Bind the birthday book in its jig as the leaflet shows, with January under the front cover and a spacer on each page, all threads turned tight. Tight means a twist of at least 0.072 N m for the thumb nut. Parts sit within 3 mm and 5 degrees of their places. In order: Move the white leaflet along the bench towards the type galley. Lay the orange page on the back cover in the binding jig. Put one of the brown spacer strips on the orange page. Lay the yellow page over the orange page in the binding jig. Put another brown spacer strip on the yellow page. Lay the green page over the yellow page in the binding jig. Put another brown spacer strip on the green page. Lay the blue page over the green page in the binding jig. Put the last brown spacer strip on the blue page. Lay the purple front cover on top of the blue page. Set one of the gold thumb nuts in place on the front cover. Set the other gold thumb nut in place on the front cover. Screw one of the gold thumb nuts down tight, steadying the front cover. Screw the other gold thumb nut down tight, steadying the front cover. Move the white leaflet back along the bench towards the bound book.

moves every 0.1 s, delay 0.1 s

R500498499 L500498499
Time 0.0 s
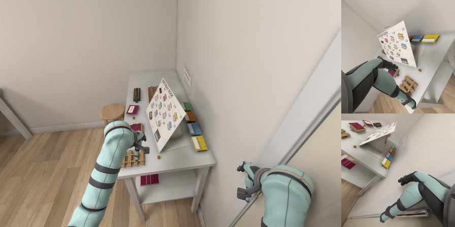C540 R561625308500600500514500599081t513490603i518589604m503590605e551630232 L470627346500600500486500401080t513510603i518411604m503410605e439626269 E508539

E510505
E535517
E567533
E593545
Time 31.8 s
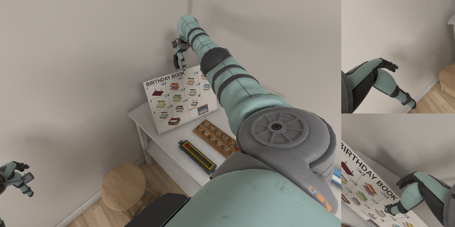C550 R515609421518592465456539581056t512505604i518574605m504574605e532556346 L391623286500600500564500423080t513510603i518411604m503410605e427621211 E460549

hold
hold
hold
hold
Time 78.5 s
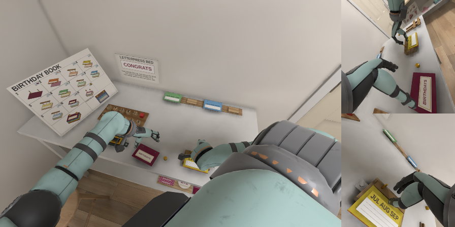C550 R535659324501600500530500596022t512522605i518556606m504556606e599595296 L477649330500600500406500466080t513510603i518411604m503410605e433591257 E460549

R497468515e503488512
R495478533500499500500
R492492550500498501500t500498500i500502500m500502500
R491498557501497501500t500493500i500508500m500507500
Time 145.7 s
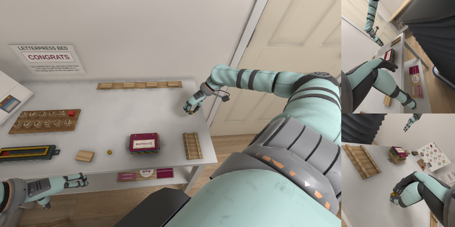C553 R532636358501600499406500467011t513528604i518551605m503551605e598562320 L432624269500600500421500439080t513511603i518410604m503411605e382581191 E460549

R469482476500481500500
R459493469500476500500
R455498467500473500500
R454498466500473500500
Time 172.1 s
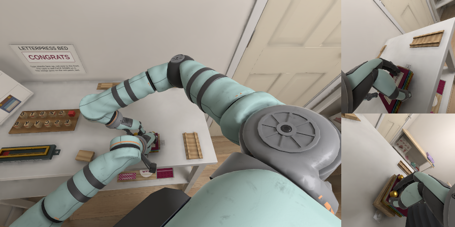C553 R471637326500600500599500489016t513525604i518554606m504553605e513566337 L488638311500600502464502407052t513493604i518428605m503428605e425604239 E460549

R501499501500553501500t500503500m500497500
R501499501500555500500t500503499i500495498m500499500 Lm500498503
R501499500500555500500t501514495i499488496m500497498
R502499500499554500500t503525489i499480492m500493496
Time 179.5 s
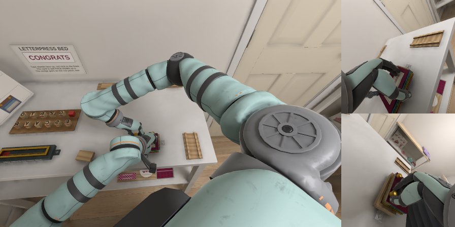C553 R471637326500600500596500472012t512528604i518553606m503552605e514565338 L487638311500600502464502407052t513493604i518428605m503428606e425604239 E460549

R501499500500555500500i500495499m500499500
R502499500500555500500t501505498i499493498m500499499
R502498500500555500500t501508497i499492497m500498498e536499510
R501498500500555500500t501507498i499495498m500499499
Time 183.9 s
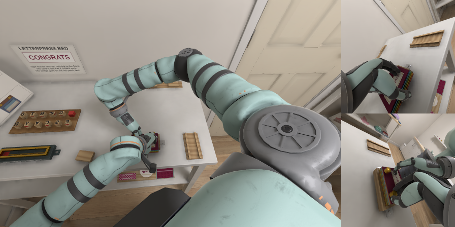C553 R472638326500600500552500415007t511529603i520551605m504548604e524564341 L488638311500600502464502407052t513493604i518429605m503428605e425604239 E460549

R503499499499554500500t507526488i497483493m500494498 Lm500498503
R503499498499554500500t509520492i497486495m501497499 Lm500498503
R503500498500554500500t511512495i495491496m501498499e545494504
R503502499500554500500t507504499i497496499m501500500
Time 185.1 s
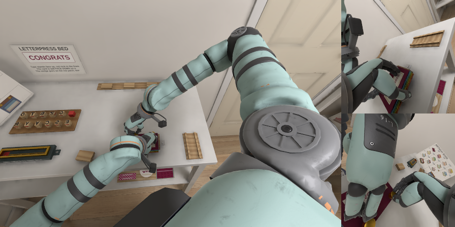C553 R472636326500600500403500474003t509533602i517550604m504548604e551549345 L487638311500600502464502407052t513493604i518429605m503428606e425604239 E460549

R502504498501478499500t504488502m500508501 L499506498
R501503499501474500500t504488503i500505501m500506501 Lm500498501
R500500499500472500500t501495501i500502500m500502500
R500498500500463500500t500499500
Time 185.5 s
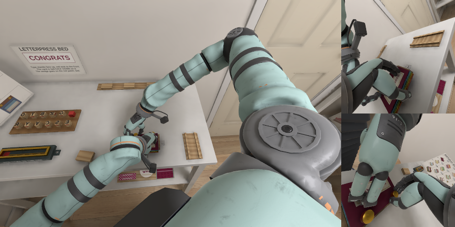C553 R472638326500600500416501446022t513522604i518557606m504557605e550554344 L487639311500600502464502407052t513493604i518429605m503428605e425604239 E460549

R499498499500452500500t500501500i500499500
R499498499499447500500e466516499 L499506498m501498502
R498499499500445500500
R498499499501444500500e453505496
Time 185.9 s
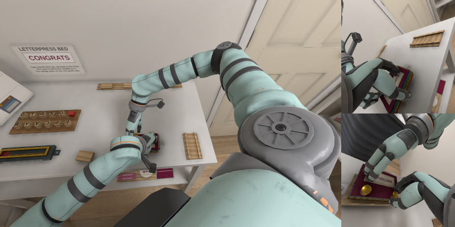C553 R472638326500600499473499404022t513522605i518556606m504557605e537562344 L487639311500600502464502407052t513493604i518429605m503428605e425604239 E460549

R499498499501445499500 L499506498
R499498500501445499500 Lm500497502
R499499500501445499500
R499499499502445500500e465497489
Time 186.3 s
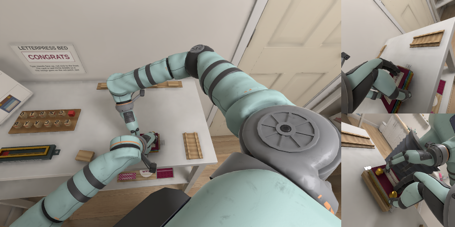C553 R472637326499600499553499415022t513522605i518556606m504557605e520563340 L488638311500600502464502407052t513493604i518429605m504428605e425604239 E460549

R500499499502445500500
R500499499502445499500
R500499499502446500500t500502500i500497500m500499500 Lm500498503
R499498500501465500500t500505500i500494500m500495500
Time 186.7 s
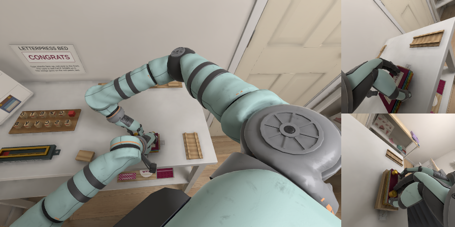C553 R472637326500600499599500483022t513522605i518556606m504557605e511562337 L488638311500600502464502407052t513493604i518429605m504427605e425604239 E460549

R500499500501489500500t500505500 L500507499
R501499501501517500500t500505500i500498499m500495500
R501499501500541500500t500502499i500494498m500501500 L499507499
R500499501500553500500t500508497i500491497m500499499 Lm500498502
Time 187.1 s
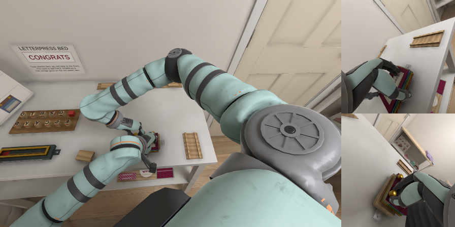C553 R471637326500600500599500484013t513527605i518554606m504552605e512562338 L487638312500600503464502407052t513493604i518429605m503428605e425604239 E460549

R501499501500555500500t502514495i499487496m500498498
R501499501500555500500t503520492i499484494m500494497 Lm500498502
R502499500500555500500t504521491i498483493e531499510
R502498500500554500500t505524489i499482492m500496498 L499506498
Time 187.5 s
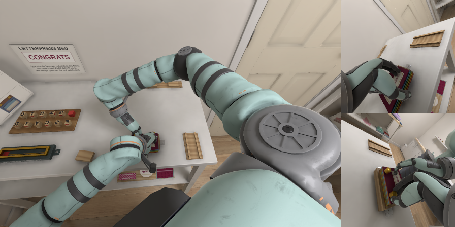C553 R472638326500600500554500416009t511529604i518551605m504549603e523562341 L488638311500600502464502407052t513493604i518429605m504428605e425604239 E460549

R502498499499554500500t506523490m500497499
R502498498499555501500t506521491i499482493e545496507 Lm499498502
R503498498500555501500t508519492i497484494
R503498498500554500500t509517494i496487495m500499500
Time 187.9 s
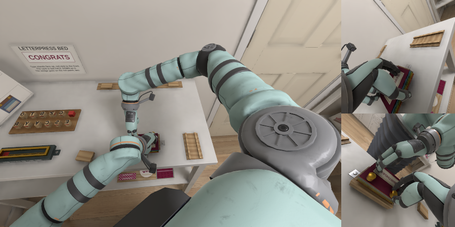C553 R472638326500600500474500403007t508530603i520550605m504549603e542560344 L488638311500600502464502407052t513493604i518429605m504428605e425604238 E460549

R502499498500553500500t509515495i498487495e532484501
R501498497500544501500t510512496i497488496
R501498497500533501500t509510497i498489496m500499500
R501499497500527500500t508509497i498490496
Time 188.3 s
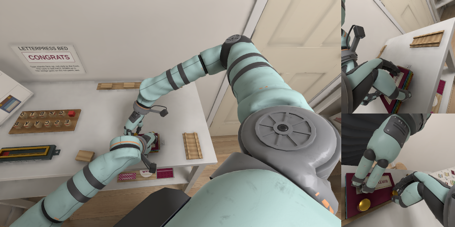C553 R472637326501600501416501445008t511530603i519552606m503550604e550552344 L487638311500600502464502407052t513493604i518429605m503428605e425604239 E460549

R501499497500525500500t506508497m500501500e498483501
R501498496500518501500i499490496
R501498496500508501500t504510497i499487496
Rt504515494i499484494m500498499
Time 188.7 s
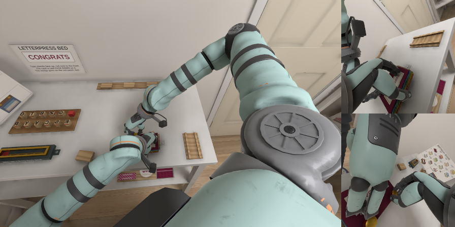C553 R472637326500600500403500474010t514529603i518553606m503550604e552549344 L488638311500600502464502407052t513493604i518429605m503428605e425604239 E460549

R501498498500500500500t504519492i499482493m501496498
R500498498i499481492 Lm500497501
Rt503517493m501495498
Rt502515494i500484494m500496498
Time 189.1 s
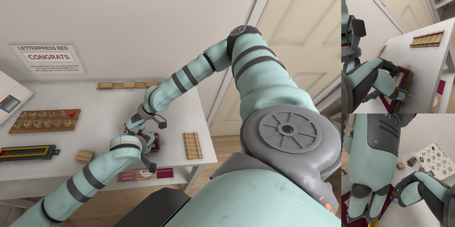C553 R472637326500600500403500475009t515530603i516553606m504550603e552549344 L487638311500600502464502407052t513493604i518429605m503428605e425604239 E460549

Rt500506498i501493498m500498499 Lm500497502
R501498498500498500500t499500500i501500500m500501500
R501499498500491500500t500499500i500501500 L499506498
R501500499501483499500t500498500i499502500m500502500
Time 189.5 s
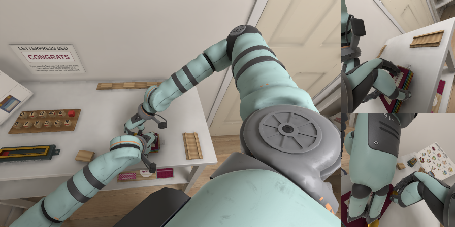C553 R472637326500600500404500472011t514529603i517554606m503552604e549547344 L487638311500600502464502407052t513493604i518429605m503428605e425604238 E460549

R500499500501479500500t501498500i499502500m500502500
R500498499500478500500t500498500m500502500
R500498499499477500500m500502500
R500499500500467500500
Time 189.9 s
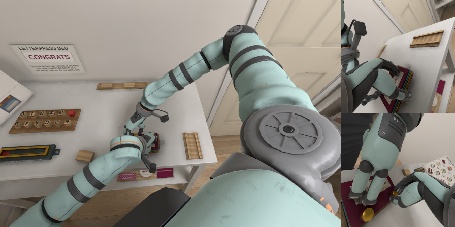C553 R472637326500600500417501444015t515527604i516556606m503554604e550553345 L487638311500600502464502407052t513493604i518429605m503427605e425604239 E460549

R499499500500454500500e479520499 Lm501498503
R499499499500447500500
R498499499500445500500i500501500
R499499500500445500500t499498501i501501500m500500501e454506495
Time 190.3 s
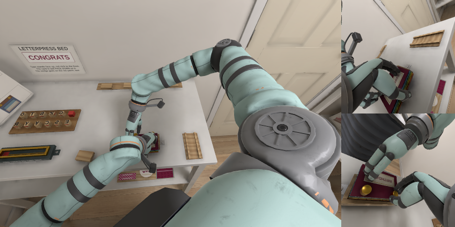C553 R472638326499600500473500404016t515527603i516556606m503555604e537561344 L487638311500600502464502407052t513493604i518429605m504428605e425604239 E460549

R499499500501445499500t499497501
R499499499501445499500
R499499499501445499500t499498500i501499499m500501500
R499499500502445500500m500501500e465497490
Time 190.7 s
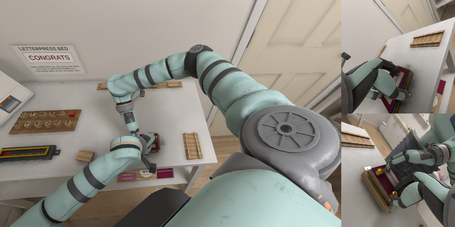C553 R472638326499600498553499415019t514524604i517557606m503555605e519562340 L487638311500600502464502407052t513493604i518429605m504428605e425604239 E460549

R500499500502445500500
R500499500502445499500t499499500 Lm500498502
R500499500502446500500t499501500i500499500m500499500
R500499499501464500500t499504500i500496500m500496500 L500506499
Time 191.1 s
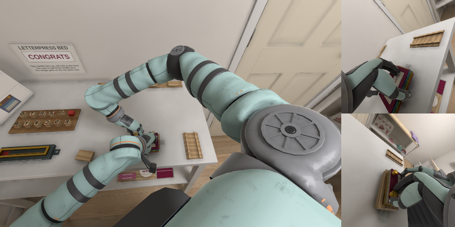C553 R472637326500600499598500483020t513523604i518556605m503556605e511561337 L488638311500600502464502407052t513493604i518429605m504428606e425604239 E460549

R501499500501489500500
R501499501501517500500t500504500i500495500m500496500
R501499501501541500500t500501499i500498499m500501500 Lm500498501
R501499501500552500500t501511496i499492497m500498499
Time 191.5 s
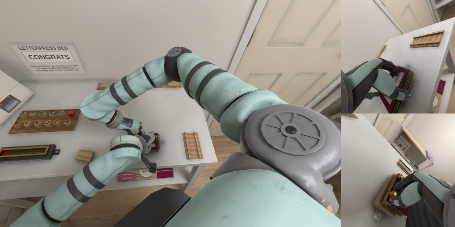C553 R472637326500600500600500493014t512526604i518553605m503552605e511561337 L488638311500600502464502407052t513493604i518429605m504428606e425604239 E460549

R501499500500555500500t503522491i499486494m500495497
R501499500500555500500t504527487i499482492m501492496
R501498500499554500500t505528486i499481491m501492496e531499510 Lm499498502
R502498499499554501500t505530484i498478490m501491497
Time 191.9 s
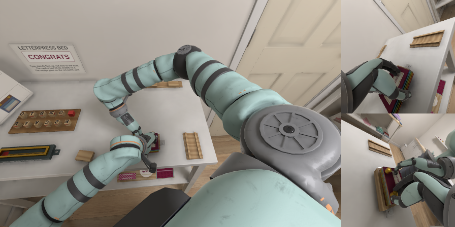C553 R472637326500600500554500416008t512530603i519551604m504551604e522561341 L488638311500600502464502407052t513493604i518429605m504428605e425604238 E460549

R502498499500555501500t506529484i497480490m500491496
R502498499500555500500t506527486i496483492e545495506
R502498499500554500500t507525488i497484493m500492497
R501498498500554500500t507522490i498485494m501493497e539488502
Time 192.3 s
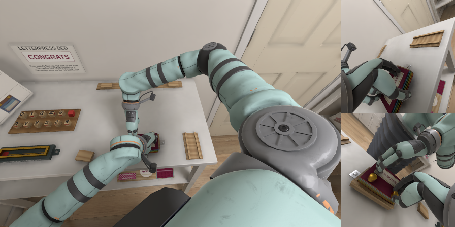C553 R472638326501600500474500403007t510531603i520550604m503551604e541559344 L487638311500600502464502407052t513493604i518429605m503428605e425604238 E460549

R501499498500554500500t507519492i496488495m501493497 Lm500497502
R500500499500543501500t505517493i499489496m501493497 Lm501497502
R499500500500529501500t502514494e504481501 L498506499
R499501500500522500500t500512495
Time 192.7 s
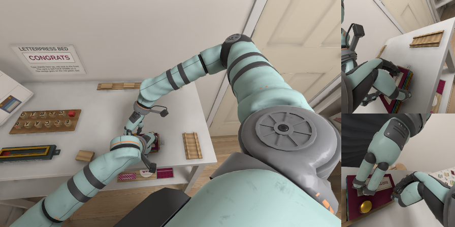C553 R472637326500600500417500444006t515533602i518550604m503552605e549551345 L487639312500600502464502407052t513493604i518429605m503427605e425604239 E460549

R500501501501521500500t499512495e488476501
R501501499501520500500t498509497i500491497m500495498e495489500
R501501499500513500500t499504499i500496499m500498499e503501500 Lm501499502
Rt501500500i500501500m500501500
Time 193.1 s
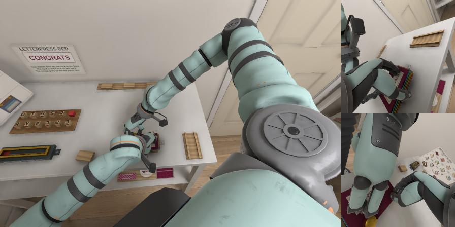C553 R472637326500600500404500472006t515532602i518550604m503551604e548546345 L487639312500600502464502407053t513493604i518429605m504427605e425604239 E460549

R501502499500495500500t501500500i499502500
R501502500501489500500t501499500i499502500m500501500e481485500
R500500501502486500500t500498500i500502500m500501500e490495500
R499500500501485500500i500502500m500502500e504512500
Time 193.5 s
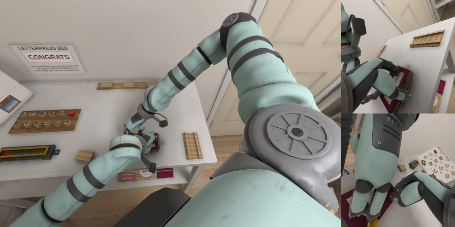C553 R473637326500600499406500465010t517531603i517553605m503554605e544542345 L487638311500600502464502407052t513493604i518429605m504428605e425604239 E460549

R500500500500485500500t499498500
R501500500500485500500m500501500
R500500499501485500500t499500499i500499500
R500499499501482500500i500499500m500499500
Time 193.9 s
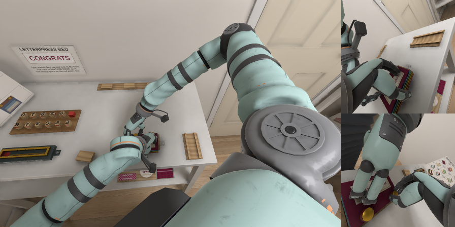C553 R472638326500600500416500445014t517528603i518555605m503555605e548550345 L487639312500600502464502407052t513493604i518429605m504428605e425604239 E460549

R500499500500468499500
R499499500500454499500 Lm500499502
R499499500500447500500
R499499499500445500500e458510497
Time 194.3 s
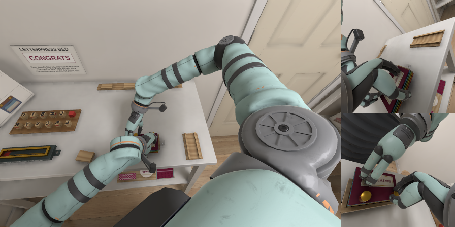C553 R472638326500600500457500410013t516528602i518554605m503554605e540559344 L487639312500600502464502407052t513493604i518429605m504428605e425604239 E460549

R498498499500445500500
R498498499501445499500t500501501
R498499499501445499500e456500489
R499499499501445500500t499502500 Lm499498503
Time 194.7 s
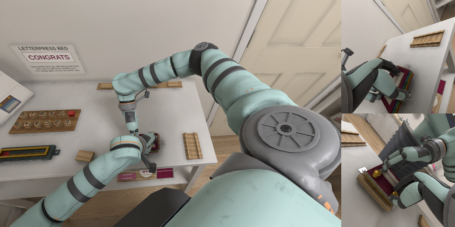C553 R472638326499600499538499408014t517528603i518554605m503554605e522561341 L487638311500600502464502407052t513493604i518429605m504428605e425604238 E460549

R499499499502445500500
R499499499502445500500
R499499499502445499500t498503499 L499506498
R500499499502449499500e486498494 Lm500498502
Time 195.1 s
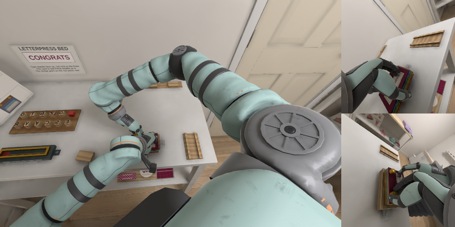C553 R471638326499600498594500467014t517528603i518554605m503554605e511561337 L487638311500600502464502407052t513493604i518429605m503428606e425604239 E460549

R500499499502468500500
Rt498503499
R501499500501498500500 Lm500499501
Ri500498499
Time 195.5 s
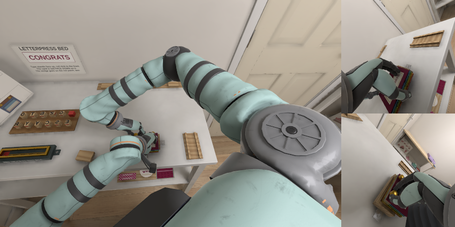C553 R471638326500600500600500505013t516529603i518555605m503554605e510560337 L487638311500600502464502407052t513493604i518429605m503427606e425604239 E460549

Rt496496501i500501500m500498500
R501499500500501500500t496495501m500496500
R501498500500505500500t497495502m500498501
R501498500500524500500t500509498i500493498m500498499
